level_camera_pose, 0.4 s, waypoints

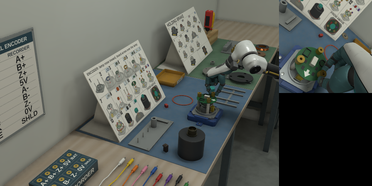R 316 687 1328, 0 100 -1, -89 0 45, 3, tips 15 34 124, 16 60 125, 7 44 64, -10 42 56, -22 42 51. Base. Camera 797, 0 46 89, 100 0 0
R579672582500600499411500545003t500500500i500500500m500500500r500500500l500500500 B500500500

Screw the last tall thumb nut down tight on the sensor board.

R579672582500600500461500592000t502516494i503486495r500500499 B501500500
